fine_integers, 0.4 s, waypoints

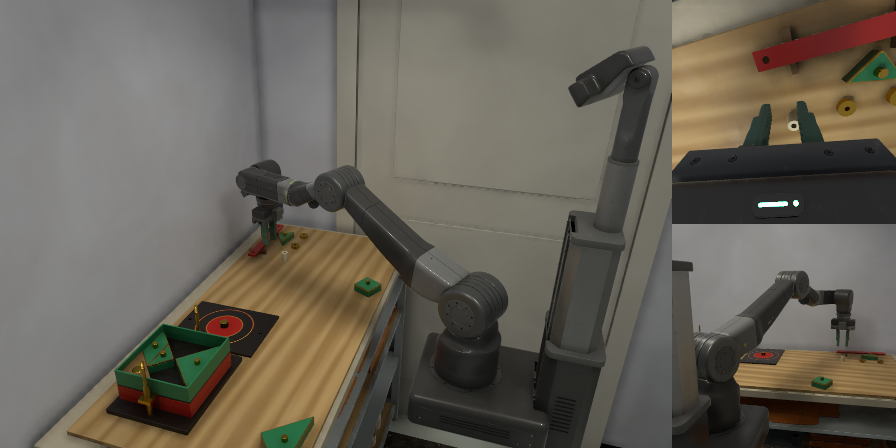R 732 -356 86, 0 0 -100, -15 -99 0, 30. Base. Camera 19 1077 896, 29 -85 -43, -95 -32 0
73158,-35560,8581,31285,-2344,-5,3017,0,0,0

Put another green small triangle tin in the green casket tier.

73135,-35668,8511,31306,-2347,-5,3017,8,-7707,60
